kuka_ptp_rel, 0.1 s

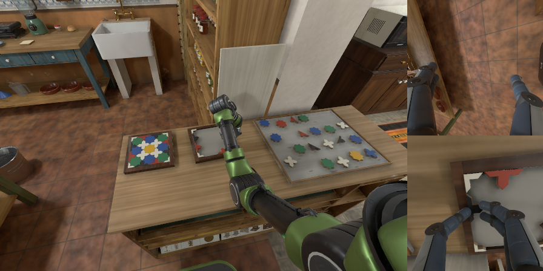R joints -2 35 80 -42 -110 -107, 656 -270 839, -1 2 -100, -3 100 2, 14, tips 0 -16 146, 12 15 146, -12 15 146. L joints 73 -20 119 0 -112 -1, 166 492 650, 13 42 -90, -27 -85 -44, 126, tips 0 75 145, 12 -74 147, -12 -74 146. Torso joints 494. Base. Head -12 47. Camera 111 -16 1499, 66 -14 -73, -21 -98 0

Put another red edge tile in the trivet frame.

R: PTP_REL {A1 0.00, A2 0.11, A3 0.17, A4 -0.07, A5 -0.21, A6 -0.20}
R: GRIP(15.6)
